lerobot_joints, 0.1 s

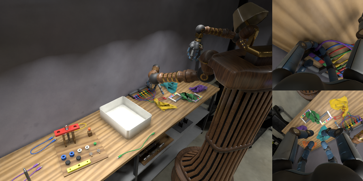R joints 22 105 -76 108 108 -98 54, 546 46 486, 0 0 -100, 81 58 0, 44, tips 0 -32 178, 31 0 179, 0 31 178, -32 0 179. L joints 43 65 -91 70 65 -83 60, 771 338 20, -3 5 -100, -86 -51 0, 163, tips 0 148 155, 16 4 179, 0 -34 132, -12 8 177. Torso joints 399. Base. Camera -899 1093 1170, 80 -26 -54, -28 -96 5
{"right_j1.pos": 21.6, "right_j2.pos": 104.9, "right_j3.pos": -76.3, "right_j4.pos": 107.8, "right_j5.pos": 108.1, "right_j6.pos": -97.8, "right_j7.pos": 53.7, "right_grip.pos": 22, "right_thumb_x.pos": 0.0, "right_thumb_y.pos": -31.7, "right_thumb_z.pos": 178.5, "right_index_x.pos": 31.5, "right_index_y.pos": -0.1, "right_index_z.pos": 178.6, "right_middle_x.pos": 0.2, "right_middle_y.pos": 31.4, "right_middle_z.pos": 178.5, "right_ring_x.pos": -31.7, "right_ring_y.pos": -0.1, "right_ring_z.pos": 178.7, "left_j1.pos": 43.2, "left_j2.pos": 65.2, "left_j3.pos": -91.5, "left_j4.pos": 70.4, "left_j5.pos": 65.0, "left_j6.pos": -83.5, "left_j7.pos": 60.4, "left_grip.pos": 83, "left_thumb_x.pos": 0.0, "left_thumb_y.pos": 148.4, "left_thumb_z.pos": 154.7, "left_index_x.pos": 16.0, "left_index_y.pos": 3.7, "left_index_z.pos": 178.5, "left_middle_x.pos": 0.1, "left_middle_y.pos": -34.2, "left_middle_z.pos": 132.3, "left_ring_x.pos": -12.3, "left_ring_y.pos": 8.4, "left_ring_z.pos": 176.6, "t1.pos": 398.7, "forward.pos": 0.0, "left.pos": 0.0, "turn_left.pos": 0.0}

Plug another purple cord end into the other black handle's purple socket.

{"right_j1.pos": 21.5, "right_j2.pos": 104.8, "right_j3.pos": -76.3, "right_j4.pos": 107.7, "right_j5.pos": 108.1, "right_j6.pos": -97.9, "right_j7.pos": 53.6, "right_grip.pos": 22, "right_thumb_x.pos": 0.0, "right_thumb_y.pos": -31.8, "right_thumb_z.pos": 178.5, "right_index_x.pos": 31.3, "right_index_y.pos": -0.1, "right_index_z.pos": 178.8, "right_middle_x.pos": 0.2, "right_middle_y.pos": 31.5, "right_middle_z.pos": 178.5, "right_ring_x.pos": -31.8, "right_ring_y.pos": 0.0, "right_ring_z.pos": 178.7, "left_j1.pos": 43.1, "left_j2.pos": 65.3, "left_j3.pos": -91.3, "left_j4.pos": 69.8, "left_j5.pos": 64.8, "left_j6.pos": -83.1, "left_j7.pos": 60.0, "left_grip.pos": 83, "left_thumb_x.pos": 0.0, "left_thumb_y.pos": 148.0, "left_thumb_z.pos": 155.0, "left_index_x.pos": -0.7, "left_index_y.pos": 0.2, "left_index_z.pos": 169.0, "left_middle_x.pos": 0.1, "left_middle_y.pos": -34.3, "left_middle_z.pos": 132.3, "left_ring_x.pos": 2.3, "left_ring_y.pos": 0.3, "left_ring_z.pos": 167.8, "t1.pos": 398.6, "forward.pos": 0.0, "left.pos": 0.0, "turn_left.pos": 0.0}
